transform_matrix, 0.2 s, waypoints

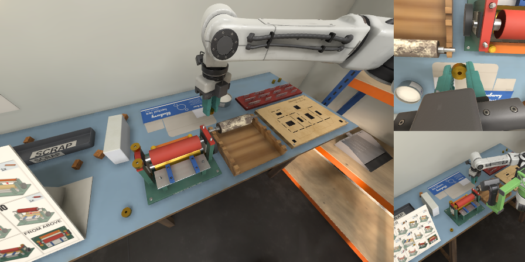R 808 -28 182, 0 0 -100, -18 98 0, 24. Base. Head -25 50. Camera 512 162 479, 58 -27 -76, -43 -91 0
matrix: -0.984 -0.180 0.003 0.808 -0.180 0.984 -0.003 -0.028 -0.003 -0.004 -1.000 0.182; gripper: 0.024
base: 0.000 0.000 0.000
head: -0.439 0.870

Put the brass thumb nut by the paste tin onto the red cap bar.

matrix: -0.826 -0.564 -0.004 0.789 -0.564 0.826 0.000 -0.006 0.003 0.003 -1.000 0.190; gripper: 0.000
